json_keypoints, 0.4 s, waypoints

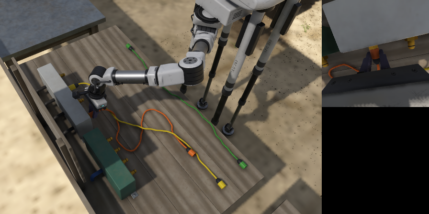R 846 -29 70, 25 -1 -97, 0 -100 1, 22. Base. Camera 1081 673 1133, -39 -43 -82, -79 60 6
{"arm": {"points": [815.5, -27.3, 186.5, 846.0, -8.0, 70.2, 845.8, -50.0, 70.7]}, "base": [0.0, 0.0, 0.000]}

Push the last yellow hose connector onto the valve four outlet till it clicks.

{"arm": {"points": [811.4, -23.8, 198.0, 839.6, 5.4, 81.1, 841.4, -54.6, 82.0]}, "base": [-0.1, 0.0, 0.000]}
